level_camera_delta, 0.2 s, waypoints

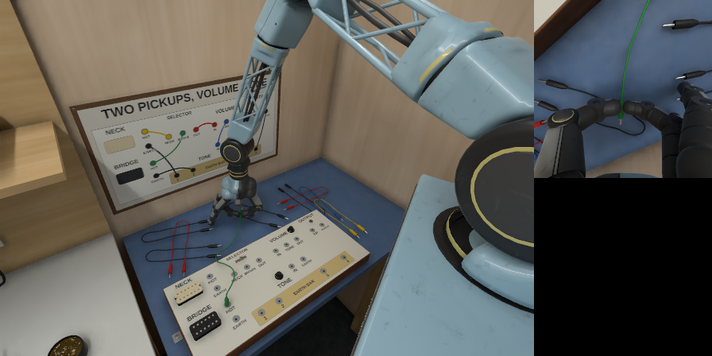R -82 694 729, -1 100 0, -100 -1 2, 1, tips 0 -15 157, 30 98 175, 0 10 159, -30 97 175. Base. Camera 724, 1 59 81, 100 -2 0

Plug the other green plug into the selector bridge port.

R501496497498499500499t500517489i500498501m500475482r500499500
